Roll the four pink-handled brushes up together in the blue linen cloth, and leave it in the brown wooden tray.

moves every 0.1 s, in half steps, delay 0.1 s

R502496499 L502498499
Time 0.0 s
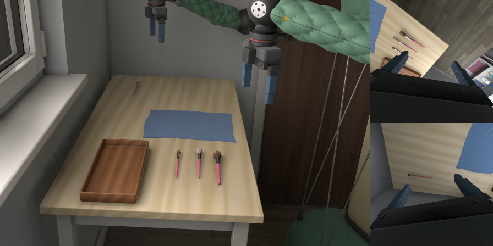C526 R471612677500600500534500406110e571604739 L545603505500600500534500406110e655566444

B501503498
B505512493
B510523486
B514534480
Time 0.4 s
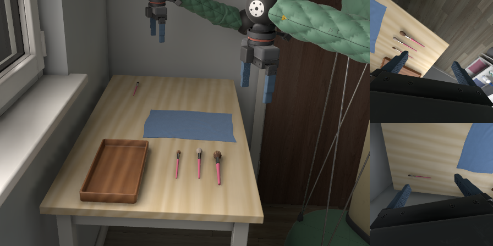C526 R472612677500600500532500405110e573603735 L542602504500600499532499405110e650566439

B517543475
R504496493 L504500493 B520549471
B522552469
B523553468
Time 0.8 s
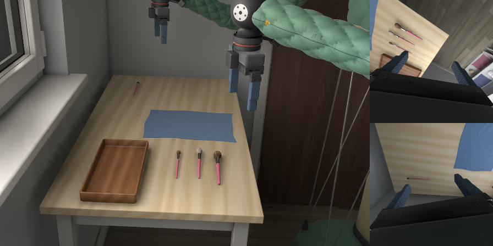C526 R476612671500600500524500403110e582604722 L531603492500600500524500403110e634566420

B522551469
B520546472
B517539477
B512531482
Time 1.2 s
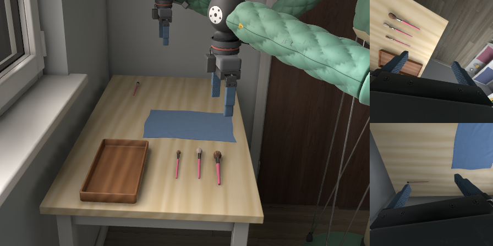C526 R478612667500600500517500401110e588604712 L520603485500600500516500401110e618566407

B508521488
hold
hold
hold
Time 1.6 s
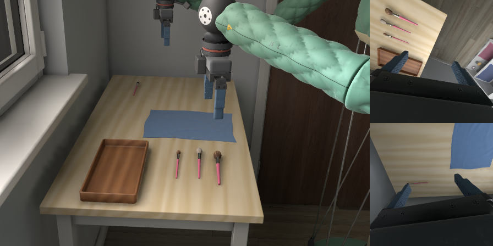C526 R480612666500600500514500401110e591604706 L516603482500600500514500401110e609566400

hold
hold
hold
hold
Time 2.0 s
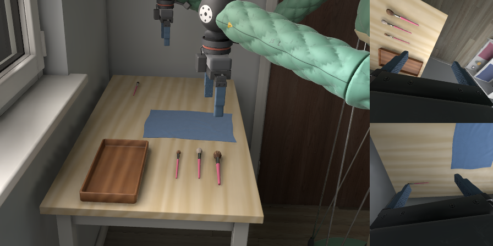C526 R480612667500600500514500401110e591604706 L516603483500600500514500401110e610566400

hold
hold
hold
R487512512500484500493e484468524 L506516521500484500493
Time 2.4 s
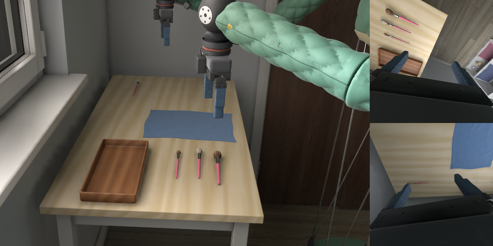C526 R480612666500600500514500401110e591604706 L516603483500600500514500401110e610566400

R471526523500468500486e478436552 L511534538500468500486
R466530533500464500500e476424559 L512542549500464500500
R468530532500464500493e477442536 L512540547500464500489
R468530532499462502500 L514542546500462500500
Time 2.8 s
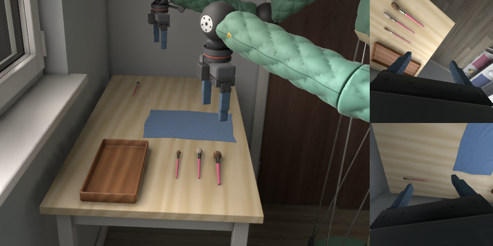C526 R474618671501600501535500406089e589593715 L517610491500600500535500406089e608571403

R469530528499462502492 L516542545500462500493
R468528526500462500500 L515540544501464502500
R468526526500462500493 L513540544501464502493
R469528528501464502500 L513542544500462500500
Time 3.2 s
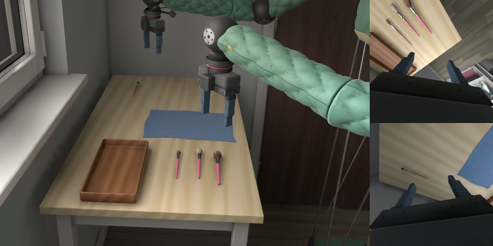C526 R465626679501600500564499423074e585586718 L520621502500600500563500422075e607583412

R467528529501464502493 L512542547500464500493
R468530526500464500500 L513540544500464500500
R470530526501462502493 L513540544501462502493
R472532525501462502500 L513542542501464502500
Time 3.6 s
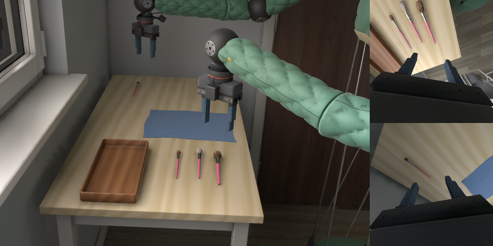C526 R458633684501600500580499440060e582584717 L522629511500600500580499440061e607590418

R474534524501464502493 L513544542500464500493
R475534520501464502500 L511546538500464500500e498540542
R477538519501464502493 L510548535501462502492e501538539
R480540516500464500500 L510550533501462502500
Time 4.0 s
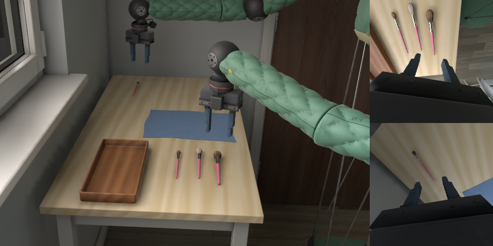C526 R451643690500600500595500469046e577583714 L524641522500600500595500469046e608601428

R482542516500462500494 L510552528500464500494
R483542513501464502500 L510550526500466500500
R487540512501468502500 L509546522500468500500
R495522506501482502500 L505524511501482502500
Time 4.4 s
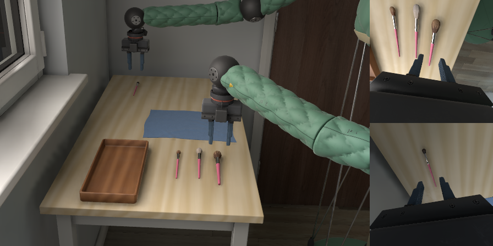C526 R447653694500600499600500495040e573583710 L526652528500600500600500494040e612610436

L502506501
hold
R504494499502500499500
hold
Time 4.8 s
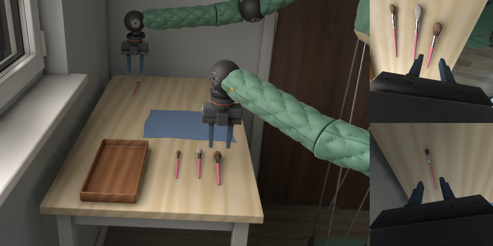C526 R447654694500600500600500498040e573583710 L526654528500600500600500497040e613611436

L502498499
hold
R503494497 L504496499
hold
R505494496 L503496497
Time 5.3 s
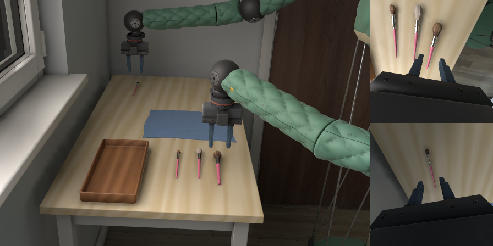C526 R447654694500600500600500498040e573583710 L526653528500600500600500497040e613611436

hold
hold
R502496499
R503508497 L503510497
R507534494 L507536494
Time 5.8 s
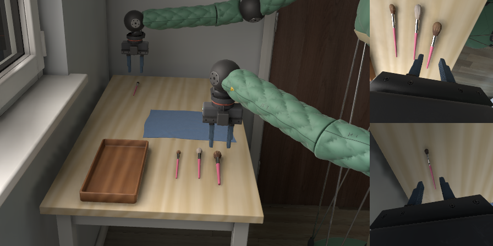C526 R447653694500600500600500498040e573583710 L526653528500600500600500497040e613611436

R510554493 L508556491e506508507
R508558493 L507560494500498500500e505510509
R505552496 L505554494
R503538497 L504542499
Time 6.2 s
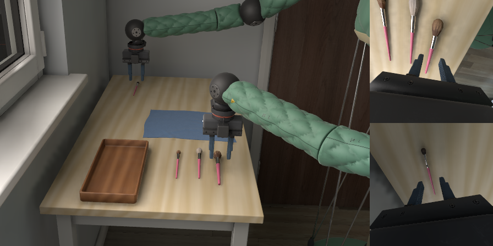C526 R448664693500600500600500498040e573587707 L527664527500600500600500497040e615613436

R501522498 L501524498
L502510499
hold
hold
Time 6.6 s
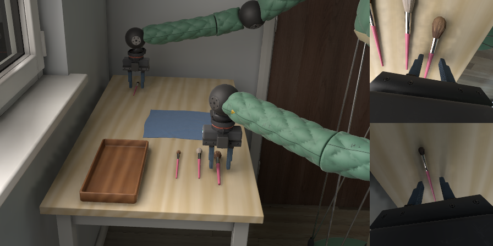C526 R448671692500600500600500498040e572589704 L527671527500600500600500498040e617614437

hold
hold
R504496499
R504500499 L501502498
R502504499 L502506499
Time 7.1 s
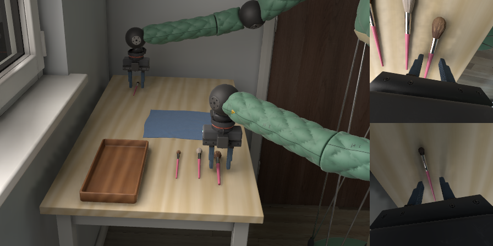C526 R448671692500600500600500498040e572589705 L527671527500600500600500498040e617614437

R502508499 L502508499
R504508499 L502508499
R504506499 L502508499
R501506498 L504508499
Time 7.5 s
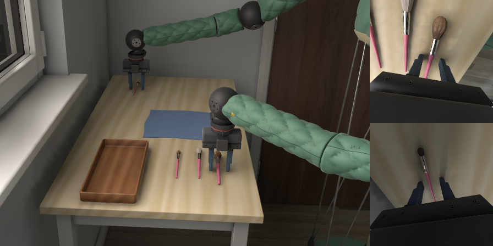C526 R448673692500600500600500498040e572590703 L527673527500600500600500497040e618615438

R504494499 L502498499
R503494497
L501498498
R501496498
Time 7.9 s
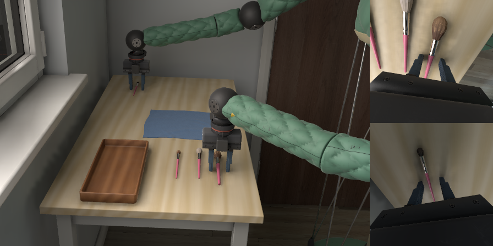C526 R448673692500600500600500498040e572590704 L527673527500600500600500497040e617615438

hold
hold
R502494499 L504496499
R502494499500500500460 L502496499500500500460
hold
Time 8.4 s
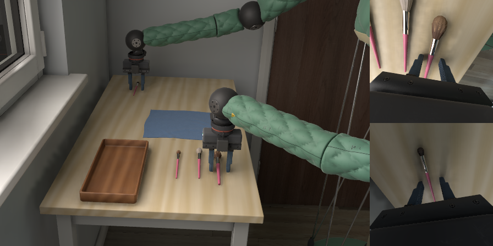C526 R448673692500600500600500498040e572590703 L527673527500600500600500498040e618615438

hold
hold
hold
hold
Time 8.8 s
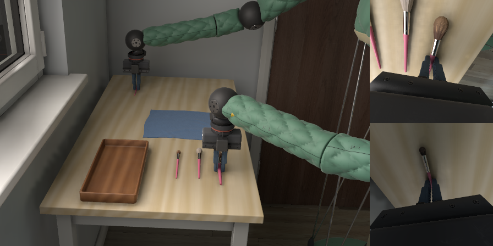C526 R448673692500600500600500498006e572590703 L527673527500600500600500498010e618615438

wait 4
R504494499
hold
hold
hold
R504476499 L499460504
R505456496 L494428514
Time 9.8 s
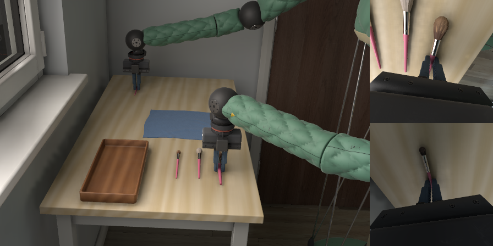C526 R448673692500600500600500498006e572590704 L527673527500600500600500498010e618615438

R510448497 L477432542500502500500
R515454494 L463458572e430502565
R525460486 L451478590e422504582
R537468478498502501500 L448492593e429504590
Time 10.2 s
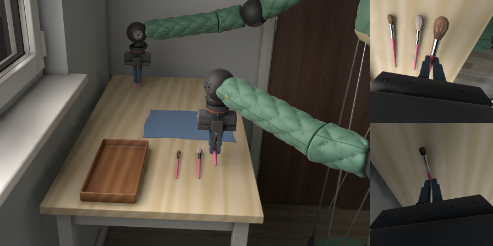C526 R450664692500600500600500498007e575587708 L522661536500600500600500497010e609615444

R545474476 L450496592501502502500e434502593
R549478475 L450496592501502502500e436498594
R552484472 L450498592e437496598
R554492469500502500500 L450496592e438490600
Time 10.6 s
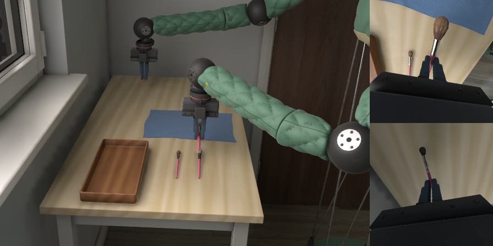C526 R460659686499600500600501497006e584588717 L509660559500600500600500496010e592615468

R554496471 L450496592501502502500e440486601
R552496470 L448496593e443482603
R552496472 L449496594e444478606
R552496472499502498500 L450496592e448472605
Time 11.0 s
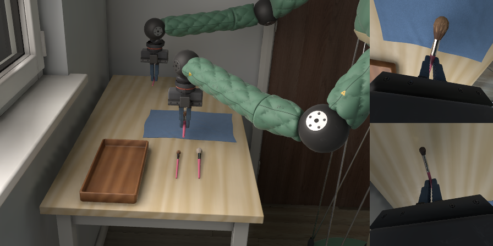C526 R469658681499600500600501496006e590588720 L499660577500600500600500495010e584613483

R552496472 L450496592501502502500e449466609
R550496473500502500500 L450496592e452462612
R545496476 L451498590e457458615
R543496475 L456506582e465456613
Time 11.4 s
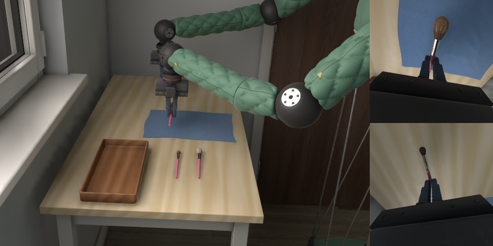C526 R480658675500600500600500495006e597589725 L487660598500600499600500494010e574607504

R535496479 L472530552502502501500e478472588
R528496483 L490552522e496490557
R525496486 L498552501e501496537
R521496487 L501534498501500502510e498494530
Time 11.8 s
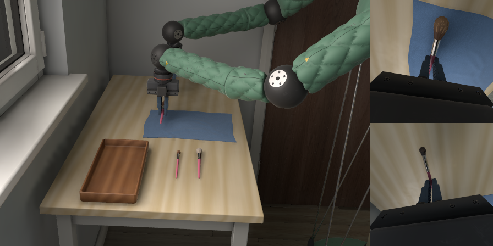C526 R488658671500600500600500495006e601589727 L480667611500600500600500493010e570602520

R513496494500502500500 L503518497500500500507
hold
R502496499500500500500
hold
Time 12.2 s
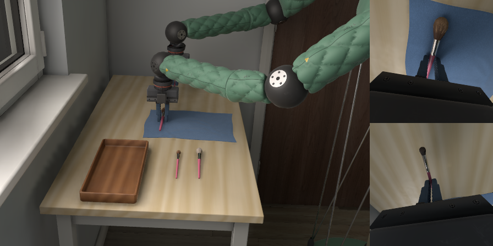C526 R490658670500600500600500494006e603589728 L480672611500600500600500493017e571602522

hold
hold
L503496497
hold
L503494495
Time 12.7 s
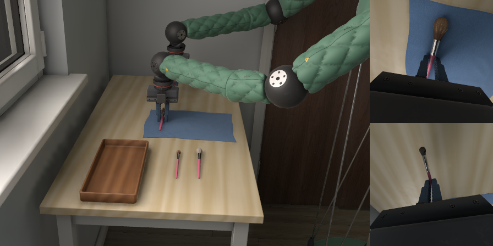C526 R490658670500600500600500494006e603589728 L480672611500600500600500493017e571602522

hold
L503496497
hold
hold
L502464499
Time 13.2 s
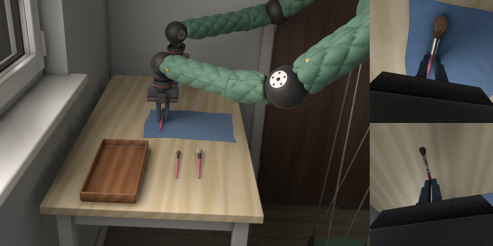C526 R490658670500600500600500494006e603589728 L481672610500600500600500493017e571603521

L505432494500498500504
L512432476
R502496493 L524450453
R499496463 L530468433e509512439
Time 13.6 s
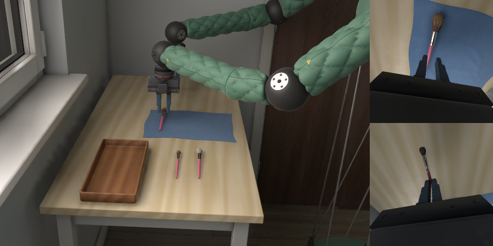C526 R490658670500600500600500494006e603588728 L482661607500600500600500494021e570603517

R497498428 L535486423500500500505e515516431
R495500407 L536498416e521520431
R495500399 L537502414500498500503e526520432
R495500397 L539502413e530518431
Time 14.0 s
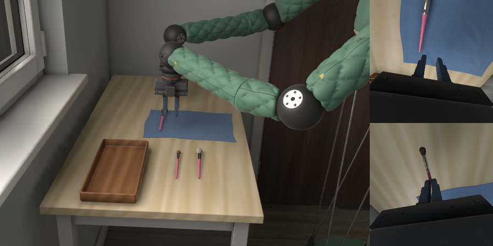C526 R489659654500600500600500494006e598594721 L489659590499600500600501494029e575608499

R495498397 L541502413e531514430
R496500397 L541502413e531512430
R494500395 L538502411499500498505e531510430
R495500397 L537502414e533508434
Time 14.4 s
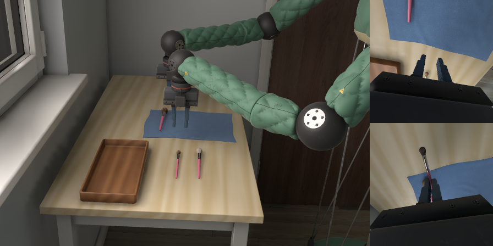C526 R488660632500600500600500494006e591601708 L497659571499600500600501495034e583612480

R493500400 L539504413500498500500e537506435
R496506401 L538502416500498500500e537502435
R495512407 L540502415500500500505e537500435
R499534440 L538502418500500500500e538498437
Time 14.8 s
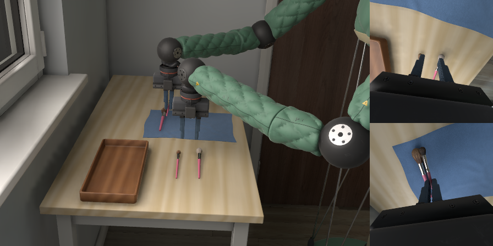C526 R486662607500600500600500494006e582609690 L506661550499600500600501496039e595614459

R501550477 L535502421e535496444
R503548497 L529502435499498498500e529496456
R502534499500500500510 L523500449e521496467
R502516499500500500506 L515500473e508496485
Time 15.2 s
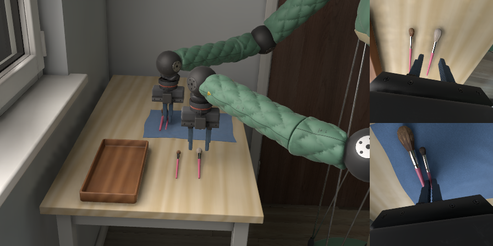C526 R485671604500600500600500494006e582611687 L512661537500600500600500497039e602613450

hold
R502498499 L502498499
R502492499
R502462499
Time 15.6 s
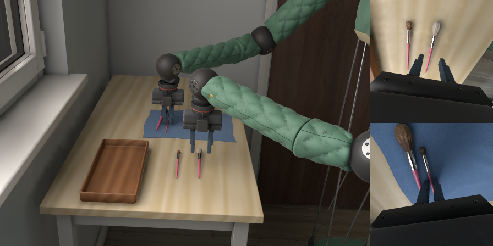C526 R485672604500600500600500494012e582612686 L513662535500600500600500497039e604613447

R501432504501500502504
R497426526
R495444554500500500505
R489466576
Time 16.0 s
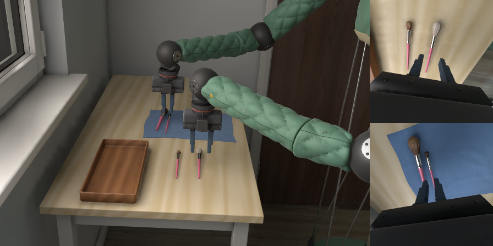C526 R485660608499600500600501494018e581608690 L513662535500600500600500497039e604613447

R487488591499500498503
R485498598
R487498596500500500503
R487498598
